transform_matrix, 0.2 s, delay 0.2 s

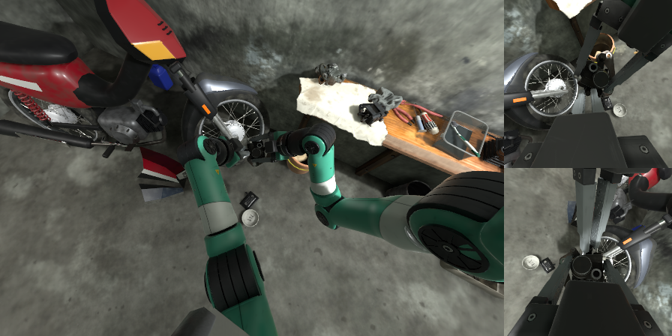R 360 -285 52, 66 8 -75, 56 -72 42, 61. L 384 -259 66, -8 -56 -82, -91 38 -17, 11. Base. Camera 228 -48 578, 19 -31 -93, -86 -51 0
right matrix: 0.503 0.558 0.660 0.360 0.693 -0.717 0.077 -0.285 0.516 0.419 -0.747 0.052; gripper: 0.061
left matrix: -0.404 -0.911 -0.081 0.384 -0.736 0.377 -0.562 -0.259 0.543 -0.167 -0.823 0.066; gripper: 0.011
base: 0.000 0.000 0.000

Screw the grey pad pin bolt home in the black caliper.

right matrix: 0.500 0.557 0.663 0.360 0.694 -0.715 0.078 -0.285 0.518 0.421 -0.744 0.054; gripper: 0.051
left matrix: -0.984 -0.160 -0.080 0.384 -0.088 0.822 -0.563 -0.260 0.156 -0.546 -0.823 0.066; gripper: 0.008
